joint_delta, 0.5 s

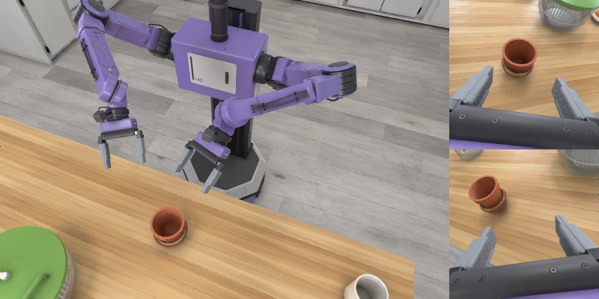R joints 141 33 49 100 95 34 31, 625 -65 155, 67 42 -61, 46 -88 -10, 94. L joints -40 132 -124 110 68 50 39, 613 147 174, 78 -26 -57, -32 -95 0, 94. Torso joints 635. Camera 979 391 896, -55 -22 -81, -37 93 0

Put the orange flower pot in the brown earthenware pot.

done
